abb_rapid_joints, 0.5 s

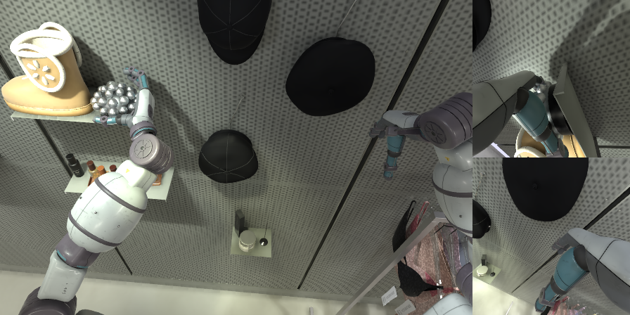R joints -18 147 90 67 -76 111 -144, 492 -212 1878, 2 0 -100, 100 0 2, 119, tips 21 -14 152, 30 130 154, 6 130 155. L joints 0 128 49 94 47 -65 -8, 594 528 1917, 40 92 -3, -87 36 -33, 119, tips 21 22 147, 30 -138 149, 6 -138 150. Torso joints 563. Camera -87 141 2473, 66 4 -75, 8 -100 2
T_ROB_R: MoveAbsJ [-18.4,146.6,89.8,66.7,-75.6,110.7,-144.3], vmax, fine, tool0;
T_ROB_R: g_MoveTo 119.0;
T_ROB_R: Set_thumb [21.3,-13.6,151.9];
T_ROB_R: Set_index [29.9,129.6,153.6];
T_ROB_R: Set_middle [5.7,130.2,154.5];
T_ROB_L: MoveAbsJ [0.2,127.6,49.2,94.4,47.2,-65.2,-8.3], vmax, fine, tool0;
T_ROB_L: g_MoveTo 119.0;
T_ROB_L: Set_thumb [21.2,22.0,147.5];
T_ROB_L: Set_index [30.0,-138.0,148.5];
T_ROB_L: Set_middle [5.8,-138.5,149.7];
Set_torso [562.8];

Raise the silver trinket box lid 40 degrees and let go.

T_ROB_R: Set_thumb [21.2,-13.5,151.9];
T_ROB_L: MoveAbsJ [0.3,128.2,49.1,93.2,49.0,-64.9,-10.5], vmax, fine, tool0;
T_ROB_L: Set_thumb [21.0,21.8,147.5];
T_ROB_L: Set_index [30.0,-138.3,148.4];
T_ROB_L: Set_middle [5.9,-138.5,149.6];
